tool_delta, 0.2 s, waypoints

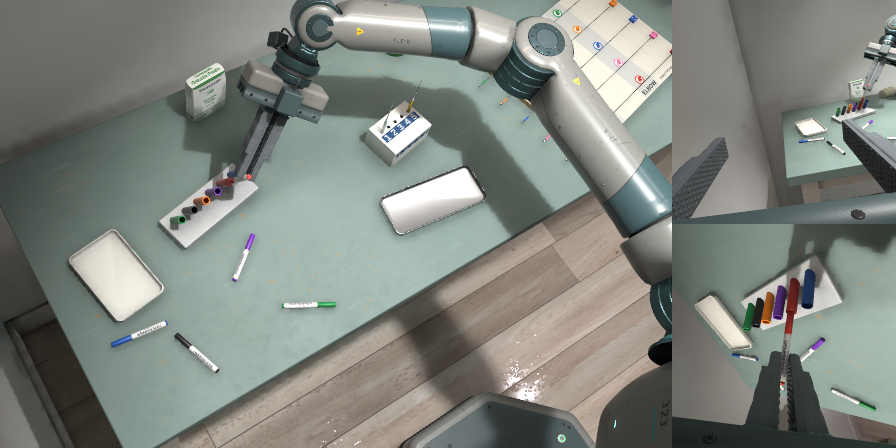R 11 1012 567, -33 75 -58, 92 40 -1, 8. L 18 906 -51, -52 9 85, 85 4 52, 128. Camera 1133, 14 89 43, 99 -15 0

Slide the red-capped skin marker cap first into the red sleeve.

R507500505500500500492 L500500500500500500500
